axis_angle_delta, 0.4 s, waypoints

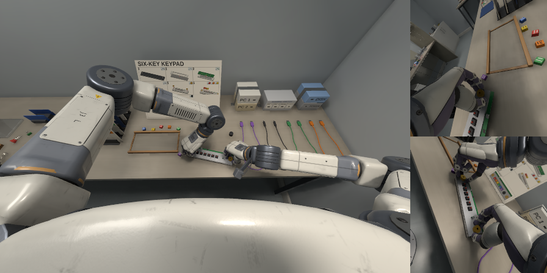R 365 -119 36, 0 1 -100, 80 60 0, 18, tips 14 31 124, 24 64 125, 5 63 125, -11 42 56, -22 42 51. L 413 66 38, 0 1 -100, 47 -88 0, 22, tips 15 -28 125, 24 -65 126, 6 -65 126, -10 -41 63, -22 -40 56. Base. Head 0 58. Camera 118 0 628, 53 0 -85, 0 -100 0

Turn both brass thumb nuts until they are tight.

right position: 0.0 0.0 0.4; rotation: -0.03 -0.01 1.00 4.7; gripper: 1.9; thumb: 0.0 0.0 0.0; index: 0.1 0.4 0.1; middle: 0.0 0.0 0.0; ring: 0.1 0.0 0.0; little: 0.1 -0.1 0.1
left position: 0.0 0.0 0.2; rotation: -0.07 0.00 1.00 6.7; gripper: 2.1; thumb: 0.0 0.0 0.0; index: -0.1 -0.1 0.0; middle: 0.0 0.0 0.0; ring: 0.0 0.0 0.2; little: 0.0 0.0 0.1
base: 0.0 0.0 0.0
head: 0.9 -0.1
